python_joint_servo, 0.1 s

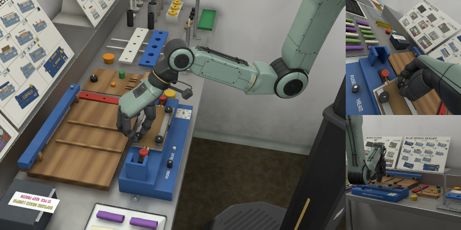R joints -60 2 111 7 -77 -11, 289 454 95, -1 0 -100, 31 95 -1, 11, tips 12 39 148, 31 70 149, 7 69 149, -14 50 69. Torso joints 798. Base. Camera -379 912 855, 57 -50 -65, -63 -77 4
arm.servo_j([-1.052, 0.040, 1.930, 0.125, -1.343, -0.187])
arm.gripper.move(0.011)
arm.move_thumb(0.012, 0.039, 0.148)
arm.move_index(0.031, 0.070, 0.149)
arm.move_middle(0.007, 0.069, 0.149)
arm.move_ring(-0.014, 0.050, 0.069)
torso.move(0.798)
base.move(0.000, 0.000, 0.000)

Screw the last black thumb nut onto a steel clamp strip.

arm.servo_j([-1.145, 0.024, 1.945, -0.103, -1.329, 0.159])
arm.gripper.move(0.000)
arm.move_thumb(0.027, 0.069, 0.137)
arm.move_index(0.029, 0.059, 0.145)
arm.move_middle(0.007, 0.057, 0.143)
arm.move_ring(-0.014, 0.051, 0.068)
